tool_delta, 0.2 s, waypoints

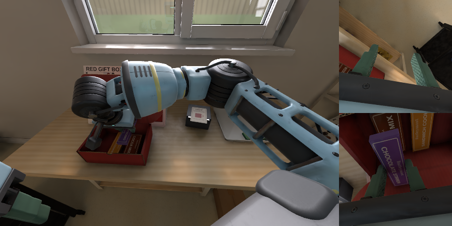R -162 322 297, 2 91 41, -100 0 5, 34. L -237 237 23, 0 100 0, -91 0 -42, 60. Base. Head -25 39. Camera 438, 0 63 78, 100 0 0

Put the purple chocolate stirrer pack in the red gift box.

R505500511500500500490 L500500500 B500500500
